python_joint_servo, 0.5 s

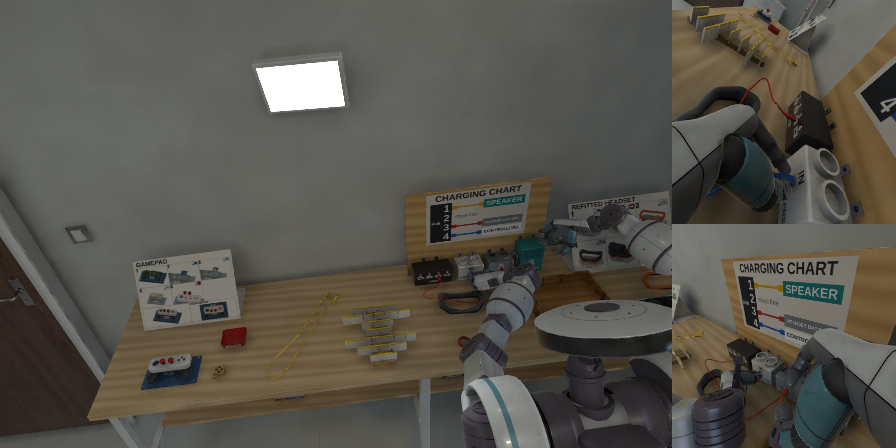R joints 99 56 -65 75 116 -58 -7, 852 -313 1035, -15 55 -82, 91 40 10, 12, tips 24 35 133, 26 81 136, 9 54 92. L joints 82 -13 -50 45 -26 -94 172, 966 -74 853, 87 10 -48, 23 -95 22, 0, tips 16 -46 152, 25 -71 155, 8 -56 79. Torso joints 433. Base. Camera -429 481 2186, 82 0 -57, -9 -99 -12
right.servo_j([1.722, 0.970, -1.127, 1.312, 2.028, -1.013, -0.117])
right.gripper.move(0.012)
right.move_thumb(0.024, 0.035, 0.133)
right.move_index(0.026, 0.081, 0.136)
right.move_middle(0.009, 0.054, 0.092)
left.servo_j([1.426, -0.227, -0.877, 0.786, -0.461, -1.637, 3.008])
left.gripper.move(0.000)
left.move_thumb(0.016, -0.046, 0.152)
left.move_index(0.025, -0.071, 0.155)
left.move_middle(0.008, -0.056, 0.079)
torso.move(0.433)
base.move(0.000, 0.000, 0.000)

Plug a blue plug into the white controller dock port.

right.servo_j([1.722, 0.967, -1.127, 1.306, 2.029, -1.014, -0.120])
right.gripper.move(0.013)
left.servo_j([1.444, -0.242, -0.874, 0.732, -0.460, -1.603, 3.020])
left.move_thumb(0.023, -0.064, 0.146)
left.move_index(0.028, -0.050, 0.147)
